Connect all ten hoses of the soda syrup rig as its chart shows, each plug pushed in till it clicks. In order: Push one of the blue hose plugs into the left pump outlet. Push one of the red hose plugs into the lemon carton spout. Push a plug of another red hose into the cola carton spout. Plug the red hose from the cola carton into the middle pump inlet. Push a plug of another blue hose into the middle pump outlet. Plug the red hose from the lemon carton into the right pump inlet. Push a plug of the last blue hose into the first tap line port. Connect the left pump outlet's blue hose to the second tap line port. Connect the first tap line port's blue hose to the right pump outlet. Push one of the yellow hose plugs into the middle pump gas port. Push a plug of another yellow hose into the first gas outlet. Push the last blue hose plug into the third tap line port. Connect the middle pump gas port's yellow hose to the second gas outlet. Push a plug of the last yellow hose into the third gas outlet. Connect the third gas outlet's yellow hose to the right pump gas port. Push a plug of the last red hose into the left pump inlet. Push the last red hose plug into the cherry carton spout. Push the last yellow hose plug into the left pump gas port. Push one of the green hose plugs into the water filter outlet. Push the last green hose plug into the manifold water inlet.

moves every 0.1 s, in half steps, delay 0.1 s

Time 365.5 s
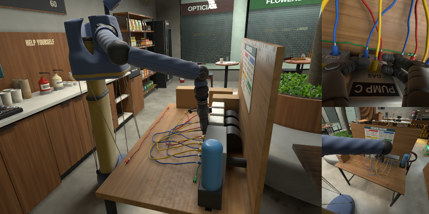C520 R558637515511599508517490598028t500475659i515524660m485526660e446515501

R492480500t500501500i500500501m500499500
R486466502t500504498i500497499m500497498
R475456506t500501500i500499500m500498500
R456448507t500503498i500496498m500496498
R438448511500502500500t500499501i500500501m500499501
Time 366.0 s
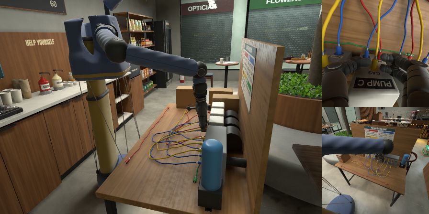C520 R555632515511599508517490598019t500480658i515520660m485521659e442512499

R427458506500508500500
R422474497501516502500i500501501
R417492484501526502500
R413508475499536503500
R399516464499544503500
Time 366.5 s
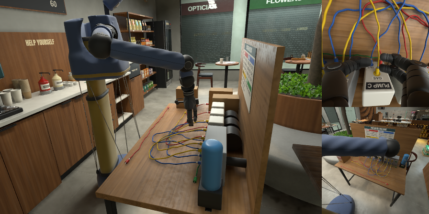C520 R537623514512599506528491596019t500479659i515520660m485520660e425505493

R389518459499550503500
R379516456497552503500
R378516456497554503500
R380518458499554503500
R379520456499554504500
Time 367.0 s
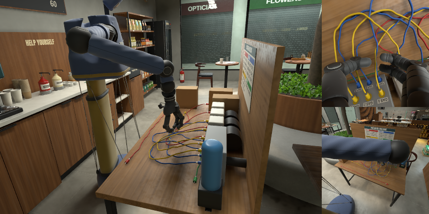C520 R509629503511599498567494574019t500479659i515520660m485520660e402497489

R379520454499554504500
R379518454499554504500e435466501
R379518456499552504500e436470503
R379518456499552504500
R386516456499552504500
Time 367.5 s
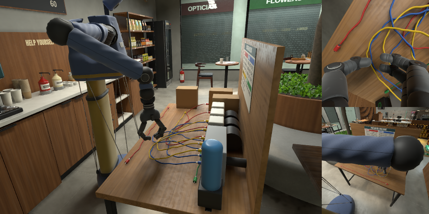C520 R478635490505600493594497534019t500479659i515520660m485520660e384487489

R389518461501548504500
R406514467501542504500
R420512471501536502500
R440514477501528502500
R453520483499520503500
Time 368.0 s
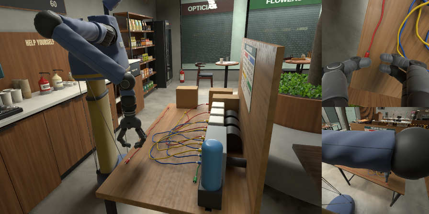C520 R452640479499600493600500494019t500479659i515520660m485520660e373479491

R475530493
R487540498500504500500
R496534501
R498520501
R499506503
